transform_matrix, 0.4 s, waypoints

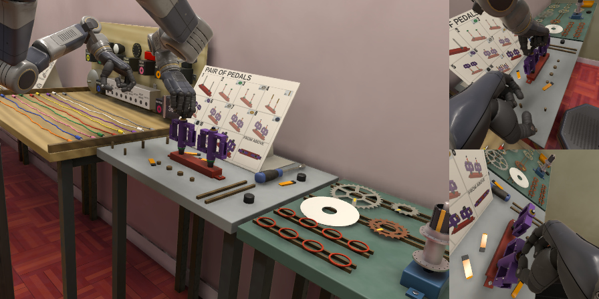R 461 53 134, 0 -1 -100, -11 -99 1, 0, tips 18 35 107, 19 55 109, 7 45 63, -10 43 56, -22 42 51. L 369 264 178, -32 -34 -88, -72 69 0, 14, tips 18 -27 106, 17 -67 108, 6 -44 74, -10 -40 66, -21 -39 60. Base. Camera -260 -757 390, 72 63 -30, 68 -73 9
right matrix: 0.994 -0.114 0.000 0.461 -0.114 -0.993 -0.007 0.053 0.001 0.007 -1.000 0.134; gripper: 0.000; thumb: 0.018 0.035 0.107; index: 0.019 0.055 0.109; middle: 0.007 0.045 0.063; ring: -0.010 0.043 0.056; little: -0.022 0.042 0.051
left matrix: -0.608 -0.725 -0.325 0.369 -0.642 0.689 -0.336 0.264 0.467 0.004 -0.884 0.178; gripper: 0.014; thumb: 0.018 -0.027 0.106; index: 0.017 -0.067 0.108; middle: 0.006 -0.044 0.074; ring: -0.010 -0.040 0.066; little: -0.021 -0.039 0.060
base: 0.000 0.000 0.000

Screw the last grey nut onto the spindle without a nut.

right matrix: 0.990 -0.144 -0.002 0.462 -0.144 -0.990 0.000 0.054 -0.002 0.000 -1.000 0.134; gripper: 0.005; thumb: 0.017 0.031 0.107; index: 0.017 0.059 0.109; middle: 0.007 0.044 0.063; ring: -0.011 0.043 0.056; little: -0.021 0.041 0.051
left matrix: -0.608 -0.725 -0.322 0.369 -0.644 0.688 -0.334 0.263 0.464 0.004 -0.886 0.179; index: 0.019 -0.068 0.108; ring: -0.010 -0.039 0.065
